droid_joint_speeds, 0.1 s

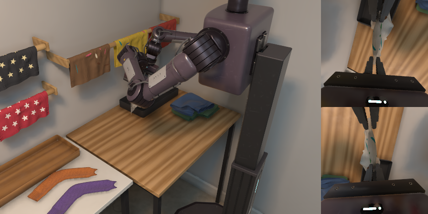R joints 45 30 -47 82 -77 -38 15, 559 -124 1036, 24 19 -95, 95 17 27, 8. L joints 44 8 -49 76 -80 -61 44, 537 -11 1035, 29 -9 -95, -95 -18 -27, 9. Torso joints 944. Base. Camera -287 1061 1822, 44 -72 -54, -84 -53 3

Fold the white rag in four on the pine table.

[0.01, -0.01, 0.00, 0.00, -0.01, 0.00, 0.01, 0.94, -0.01, 0.00, 0.01, 0.02, -0.03, -0.01, 0.03, 0.94, 0.000, 0.000, 0.000, 0.00]
